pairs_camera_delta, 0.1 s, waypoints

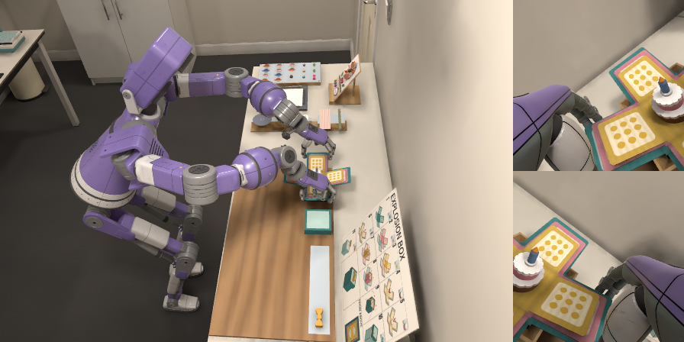R 202 89 1559, 9 72 69, 99 1 -14, 74, tips 16 2 124, 24 92 125, 6 90 125, -10 42 61. L 222 -57 1700, 10 68 72, -99 0 14, 74, tips 15 -2 124, 24 -93 125, 6 -91 125, -10 -41 64. Base. Camera 1269, -10 -70 -71

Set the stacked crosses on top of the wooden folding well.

R: position x=+0 y=+0 z=-1 rotation rx=-0.2 ry=+0.3 rz=+0.8 grip=+3 thumb thumb_x=+0 thumb_y=-2 thumb_z=+0 index index_x=+0 index_y=+2 index_z=+0 middle middle_x=+0 middle_y=+1 middle_z=+0 ring ring_x=+0 ring_y=+0 ring_z=+0 | L: position x=+0 y=+0 z=+0 rotation rx=+0.1 ry=-0.3 rz=-0.2 grip=+3 thumb thumb_x=+0 thumb_y=+2 thumb_z=+0 index index_x=+0 index_y=-2 index_z=+0 middle middle_x=+0 middle_y=-1 middle_z=+0 ring ring_x=+0 ring_y=+0 ring_z=-1 | base forward=+0 left=+0 turn_left=+0.0
